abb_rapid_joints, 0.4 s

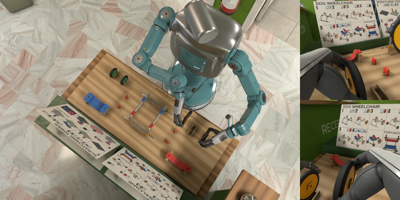R joints 83 1 -71 100 33 -76 105, 505 186 192, 0 66 -75, 100 -1 0, 95, tips 15 -10 124, 21 100 125, 4 101 126. L joints 14 46 18 111 80 -68 16, 505 335 110, 10 -63 -77, -99 0 -13, 94, tips 15 8 124, 21 -101 125, 4 -101 125. Torso joints 210. Base. Camera 989 269 1808, -26 -18 -95, -59 81 1
T_ROB_R: MoveAbsJ [83.5,0.6,-70.9,99.8,32.7,-76.0,104.8], vmax, fine, tool0;
T_ROB_R: g_MoveTo 95.2;
T_ROB_R: Set_thumb [14.8,-9.7,123.8];
T_ROB_R: Set_index [21.3,100.2,125.3];
T_ROB_R: Set_middle [3.9,100.7,125.5];
T_ROB_L: MoveAbsJ [13.5,45.5,18.1,110.7,79.8,-68.3,15.8], vmax, fine, tool0;
T_ROB_L: g_MoveTo 93.6;
T_ROB_L: Set_thumb [15.4,7.7,124.1];
T_ROB_L: Set_index [21.2,-101.0,125.2];
T_ROB_L: Set_middle [3.8,-100.9,125.3];
Set_torso [210.2];
Set_base [0.0,0.0,0.0];

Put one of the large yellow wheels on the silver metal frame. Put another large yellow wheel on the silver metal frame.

T_ROB_R: MoveAbsJ [87.1,12.6,-62.1,108.0,44.5,-79.1,98.2], vmax, fine, tool0;
T_ROB_R: g_MoveTo 80.0;
T_ROB_R: Set_thumb [15.2,22.6,127.8];
T_ROB_R: Set_index [20.5,77.9,127.5];
T_ROB_R: Set_middle [4.0,89.0,125.7];
T_ROB_L: MoveAbsJ [23.3,45.3,8.7,110.0,74.9,-67.9,22.5], vmax, fine, tool0;
T_ROB_L: g_MoveTo 78.6;
T_ROB_L: Set_thumb [15.5,-19.5,126.8];
T_ROB_L: Set_index [20.3,-81.7,127.6];
T_ROB_L: Set_middle [4.1,-90.2,125.6];
